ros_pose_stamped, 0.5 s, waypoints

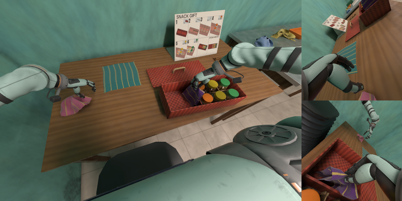R 373 -360 137, 0 0 -100, 27 96 0, 0, tips 12 30 106, 20 40 105, 2 43 106. L 510 182 103, 0 0 -100, -50 87 0, 46, tips 13 -10 105, 18 -69 106, 3 -69 105. Base. Head -17 52. Camera 133 -23 544, 48 -18 -86, -29 -96 4
right_pose: {position: {x: 0.3728, y: -0.3597, z: 0.1375}, orientation: {x: -0.136, y: -0.991, z: 0.000, w: 0.001}}
right_gripper: {position: 0.0000}
right_thumb: {thumb_x: 0.0119, thumb_y: 0.0297, thumb_z: 0.1061}
right_index: {index_x: 0.0204, index_y: 0.0399, index_z: 0.1048}
right_middle: {middle_x: 0.0025, middle_y: 0.0428, middle_z: 0.1062}
left_pose: {position: {x: 0.5097, y: 0.1816, z: 0.1030}, orientation: {x: 0.259, y: -0.966, z: 0.000, w: 0.001}}
left_gripper: {position: 0.0458}
left_thumb: {thumb_x: 0.0128, thumb_y: -0.0103, thumb_z: 0.1046}
left_index: {index_x: 0.0176, index_y: -0.0687, index_z: 0.1056}
left_middle: {middle_x: 0.0034, middle_y: -0.0685, middle_z: 0.1052}
base: {forward: 0.0000, left: 0.0000, turn_left: 0.000}
head: {pan: -0.300, tilt: 0.902}

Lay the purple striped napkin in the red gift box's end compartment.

right_pose: {position: {x: 0.3772, y: -0.2848, z: 0.0625}, orientation: {x: -0.119, y: -0.992, z: -0.037, w: -0.002}}
right_thumb: {thumb_x: 0.0141, thumb_y: 0.0510, thumb_z: 0.0989}
right_index: {index_x: 0.0165, index_y: 0.0300, index_z: 0.1008}
right_middle: {middle_x: 0.0040, middle_y: 0.0364, middle_z: 0.1033}
left_pose: {position: {x: 0.5098, y: 0.1816, z: 0.1030}, orientation: {x: 0.260, y: -0.966, z: 0.001, w: 0.001}}
left_gripper: {position: 0.0459}
left_thumb: {thumb_x: 0.0130, thumb_y: -0.0098, thumb_z: 0.1046}
left_index: {index_x: 0.0176, index_y: -0.0689, index_z: 0.1057}
left_middle: {middle_x: 0.0034, middle_y: -0.0686, middle_z: 0.1051}
base: {forward: 0.0001, left: 0.0002, turn_left: 0.000}
